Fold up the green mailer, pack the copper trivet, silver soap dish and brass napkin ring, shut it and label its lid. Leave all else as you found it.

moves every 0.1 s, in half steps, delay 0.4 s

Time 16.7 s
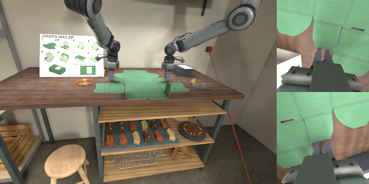C526 R556580479505599516485485598014e613483417 L458580463491599514516515403014e456483377

R433498488482500512500 L567496512487500484500
R431508489486500511500 L567510512491500483500
R435520490488500512500e443492513 L565520510495502483500
R448532492492500514500 L554532506497502486500
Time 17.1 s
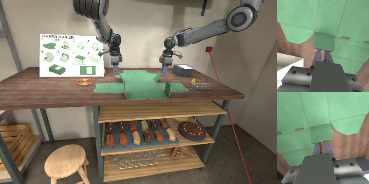C526 R545572477492599508484491598014e605485414 L469572465505599509516508402014e465485380

R460538493498500511500 L540538505498500490500
R477532496 L523534504
R489524498 L511524502502500498500
R496518499 L502518502
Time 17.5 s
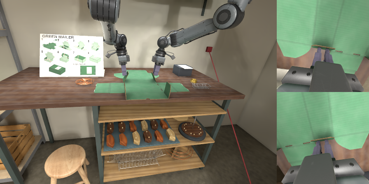C526 R530575475483599497484500599014e593483417 L484575468517598503515500401014e472485387

R498516498 L502516500
L502510500
R502496502500500498540 L500498498500496500500
R513458504502500489540 L492468500500484502500
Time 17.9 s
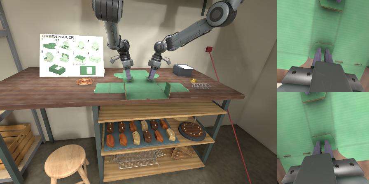C526 R526581474480598497484500599014e590482420 L488581468521598503515500401014e472485390

R526416509502500479540 L484434501501470504500e525510450
R543408512503500475540 L477418498501464504500
R554422516503500475540 L475420488501462504540
R538456509503500483540 L491434465501460504540
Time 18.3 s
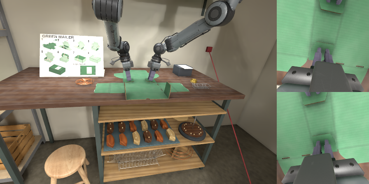C526 R526582474480598497484500599014e589482421 L489582468521598504516500401014e472485391

R515488503500500492534 L511456439501460504540
L524478424501462504540
R500500500 L534492422501462504540
R500498502 L541506425501462504539
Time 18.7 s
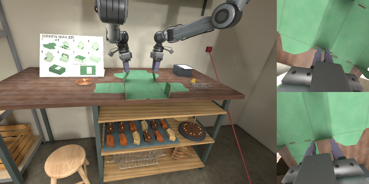C526 R534565477497600500484500599054e595484416 L484566467516598509540502408014e479486379

L546516428501462504500
L551528437501462504500
L555540447503462504500
L555552455503462504500e490498500
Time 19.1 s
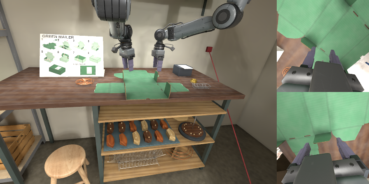C526 R536563477500600500484500599088e596484416 L489560453510599513565504424055e480485359

L550554464501464504500e514504510
L539538479500474502500e517506513
L519520490500486502500e512504508
L506508497e507502503
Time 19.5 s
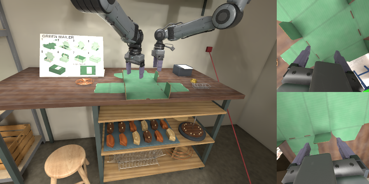C526 R536563477500600500484500599088e596484416 L500566439503599516584507446080e470481349

Le502500500
hold
hold
R500536498 L516504501503484495500
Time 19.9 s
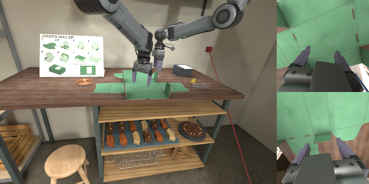C526 R536563477500600500484500599088e596484416 L508575433497598517593509464080e473482351

R501568496 L533508502507468493500
R505564495 L541512502507464493500
R504544499 L538514505507464495500
R500524500 L534516508507462495500
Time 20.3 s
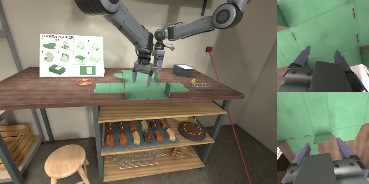C526 R536564477500600500484500599088e596484416 L508575433497598517594509466080e473482351

L530520511507464493500
L521522512507470493500
L510522512505476495500
L503518507
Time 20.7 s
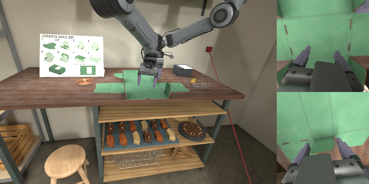C526 R536577477500600500484500599088e594482421 L518578434497597522600504497080e485483352

L500514502
R500500492 L500512500500500500500
R501498486 L500514500
R505490481
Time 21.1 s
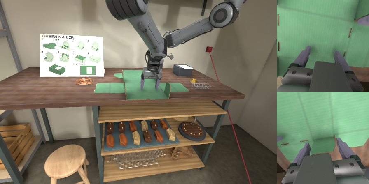C526 R536577477500600500484500599088e594482421 L521583436496597525599500515080e492483354

R507480480
R507478474
R507478470
R508480466
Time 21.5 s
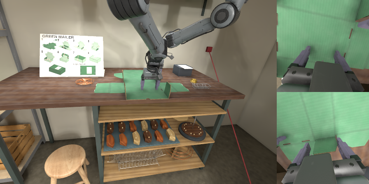C526 R536576475500600500484500599089e595482420 L521584437496597525599500515080e493483355

R509482462498500498478
R511484459
R510486455496500499470
R510490453
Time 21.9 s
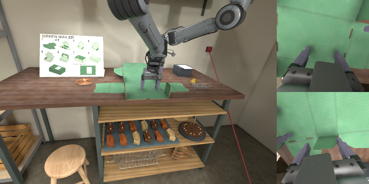C526 R537569471500600502485498599090e600485413 L521584437496597524599500515080e493483355

R513496449
R512506447
R513512451493498497500
R513514451485498497500
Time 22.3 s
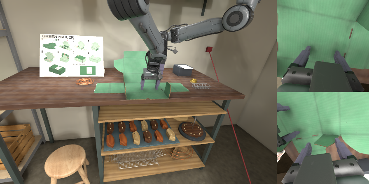C526 R538564466499600503485497599071e603485409 L521584437496597524599500515080e493483355

R511512451479500496500
R508510458475500497500
R506504466473500495500
R506500477475500495500
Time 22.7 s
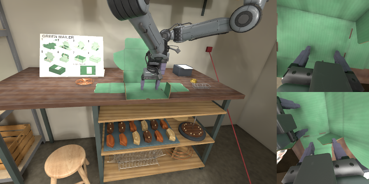C526 R539563456500600502484498599060e607486403 L521584437496597525599500515080e493483355

R505500483477500496500
R504508491485500497500
R501514496 L501508494502500500460
R503514495 L506484464502500500460
